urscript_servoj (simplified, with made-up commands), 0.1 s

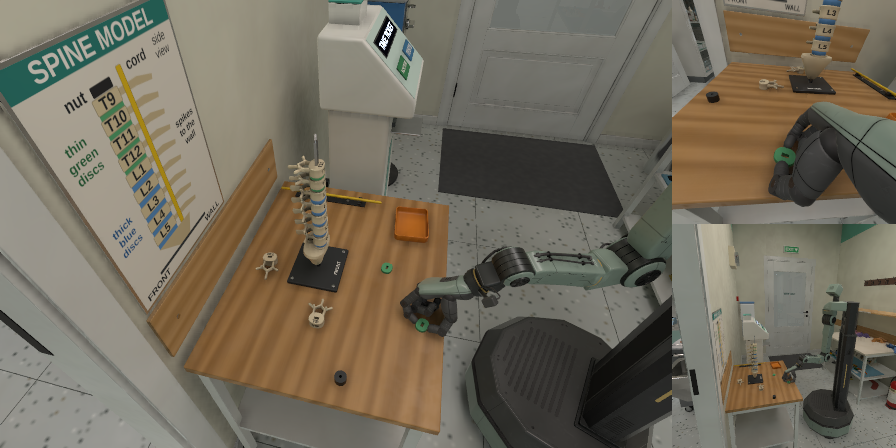R joints -48 -4 111 -11 -63 56, 434 389 -1, -1 48 -88, 100 3 0, 13, tips 23 33 129, 24 78 131, 8 53 82, -13 49 73. Torso joints 538. Base. Camera 319 886 825, 43 -57 -71, -80 -59 -1
servoj([-0.8328, -0.0621, 1.9412, -0.1874, -1.1046, 0.9860])
rq_move(226)
set_thumb([0.023, 0.033, 0.129])
set_index([0.024, 0.078, 0.131])
set_middle([0.008, 0.053, 0.082])
set_ring([-0.013, 0.049, 0.073])
set_torso([0.538])
set_base([0.000, 0.000, 0.0000])

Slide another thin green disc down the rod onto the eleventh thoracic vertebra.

servoj([-0.8331, -0.0531, 1.9837, -0.1835, -1.1531, 0.9760])
rq_move(230)
set_thumb([0.022, 0.034, 0.128])
set_index([0.024, 0.075, 0.129])
set_base([0.000, 0.000, -0.0001])
